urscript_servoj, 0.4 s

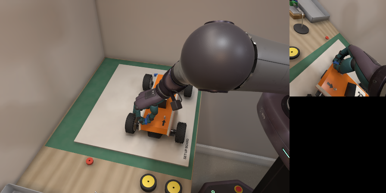R joints -14 68 -54 119 132 60 -120, 466 -182 147, 3 -1 -100, 99 -10 3, 5, tips 15 36 124, 23 56 125, 6 56 125, -10 42 56, -22 42 51. Torso joints 855. Base. Camera 497 334 759, -4 -72 -69, -100 8 -2
servoj([-0.2394, 1.1935, -0.9456, 2.0841, 2.3094, 1.0486, -2.0898])
rq_move(242)
set_thumb([0.015, 0.036, 0.124])
set_index([0.023, 0.056, 0.125])
set_middle([0.006, 0.056, 0.125])
set_ring([-0.010, 0.042, 0.056])
set_little([-0.022, 0.042, 0.051])
set_torso([0.855])
set_base([0.000, 0.000, 0.0000])

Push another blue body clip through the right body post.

servoj([-0.2532, 1.2593, -0.8804, 2.2515, 2.5756, 1.0477, -2.1048])
rq_move(255)
set_thumb([0.016, 0.051, 0.119])
set_index([0.021, 0.047, 0.122])
set_middle([0.005, 0.048, 0.121])
set_ring([-0.010, 0.043, 0.056])
set_little([-0.021, 0.041, 0.052])
set_base([0.000, 0.000, 0.0002])
